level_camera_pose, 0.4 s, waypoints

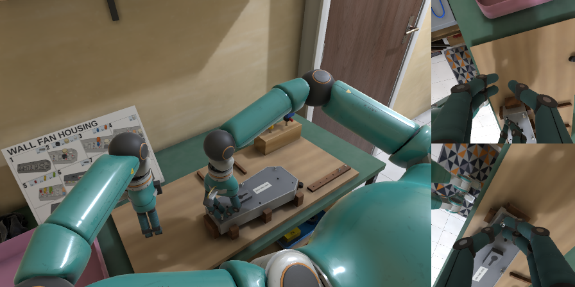R -27 617 499, -3 100 1, -92 -3 39, 1, tips 0 -11 145, 12 9 147, -12 5 146. L -197 561 428, 0 100 0, -25 0 97, 16, tips 0 17 146, 12 -16 147, -12 -15 146. Base. Camera 736, -5 60 80, 100 7 0
R493654375497600501408497539001t500500500i500500500m500500500 L451640357500600500475500597016t500500500i500500500m500500500 B500500500

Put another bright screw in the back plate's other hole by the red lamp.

R493655375499600501408499539001t500502500i500498500m500501501 L451640357500600500474500597017
